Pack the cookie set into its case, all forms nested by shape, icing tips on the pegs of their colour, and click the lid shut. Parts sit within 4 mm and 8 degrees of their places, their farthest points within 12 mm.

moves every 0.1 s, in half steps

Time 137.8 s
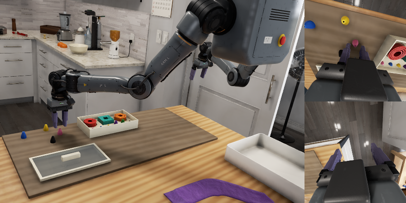C519 R588604688492598519580495560094e624575597 L411634524500600500580500560031e497569499

hold
L499528502502502501503
L499554502
L503546499
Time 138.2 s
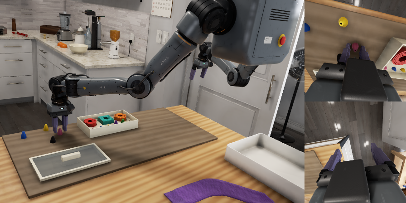C519 R588604688492598519580495560094e624575597 L411642525500600500581500559034e496569499

L500526500500500500500
L500512500
hold
hold
hold
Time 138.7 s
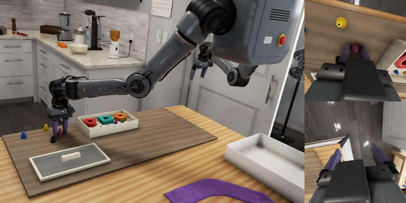C519 R588604688492598519580495560094e624575597 L411644525500600500581500559034e495568499

hold
L500500500500500500482
hold
hold
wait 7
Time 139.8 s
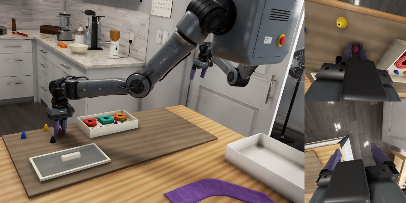C519 R588604688492598519580495560094e624575597 L411644525500600500581500559022e495568499

L500498500
L500496500500500500494
L500480500
L500454500
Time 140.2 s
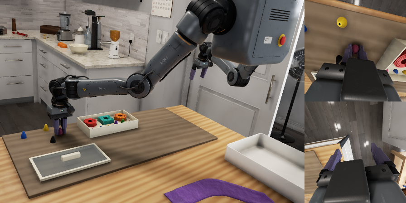C519 R588604688492598519580495560094e624575597 L411642525500600500581500559022e496569499

L514436504
L540430508
L570444513
L591470517
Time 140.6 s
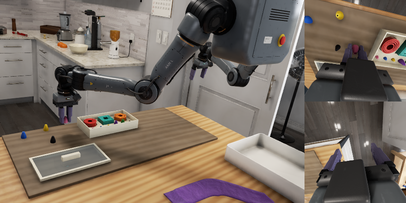C519 R588604688492598519580495560094e624575597 L419628526499600500581501559022e506575499

L602492522
L604502523
L593510518
L571520514
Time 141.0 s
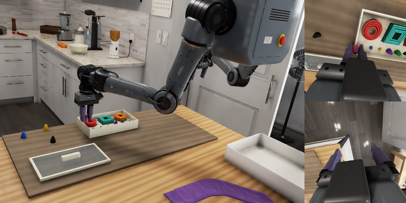C519 R588604688492598519580495560094e624575597 L440627530499600500581501559022e525582497

L544524509
L518522504
L503516502
L500512500
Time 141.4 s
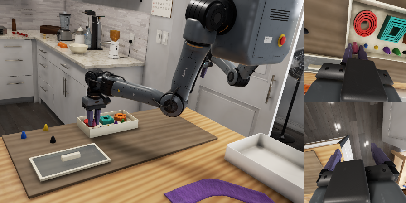C519 R588604688492598519580495560094e624575597 L446632532500600500581500559022e529583495

L500508500
hold
hold
hold
L498506499
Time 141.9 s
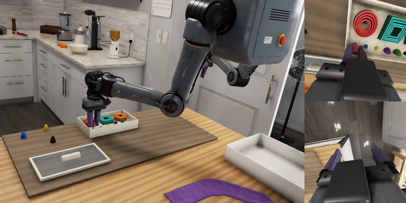C519 R588604688492598519580495560094e624575597 L446633532500600500581500559022e529583495

L499512497
L499518497
L500522500
L500522500
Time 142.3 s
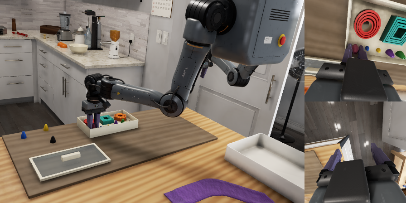C519 R588604688492598519580495560094e624575597 L446637531500600500581500559022e529583495

L500516500
L500508500
hold
hold
L500500500500498500510
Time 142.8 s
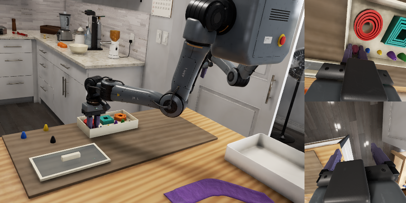C519 R588604688492598519580495560094e624575597 L446639531500600500581500559022e529583495

L500500500500498500506
hold
hold
hold
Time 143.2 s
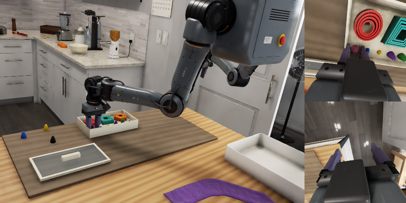C519 R588604688492598519580495560094e624575597 L446639531500600500580500560029e529583495

hold
hold
L500496500
L500480500
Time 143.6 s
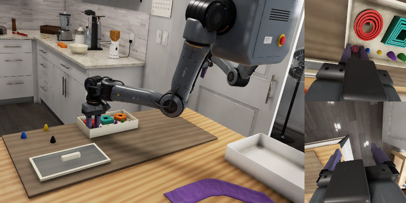C519 R588604688492598519580495560094e624575597 L446639531500600500580500560028e529583495

L500458500
L485450490
L457460471
L432474455
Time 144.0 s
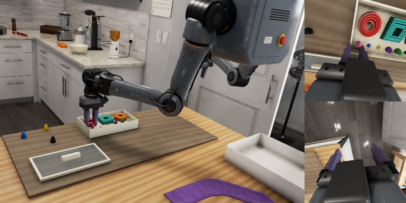C519 R588604688492598519580495560094e624575597 L442630528500600500580500559028e526582496

L421488448
L422496447
L422498447
L422500447
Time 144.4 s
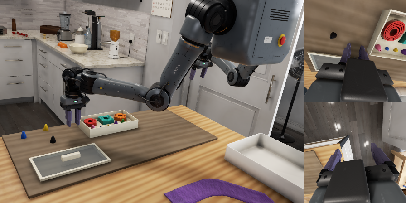C519 R588604688492598519580495560094e624575597 L425628517500600500580500560028e512578496

L422504447
L434512454
L452522468
L471526482
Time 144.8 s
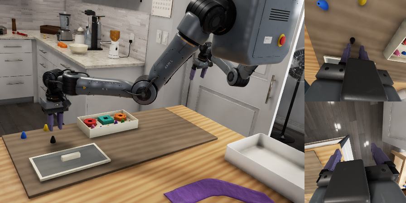C519 R588604687491598519580495560094e624575597 L410631507500600500580500560028e499572493

L488524493
L498516499
L502508501
hold
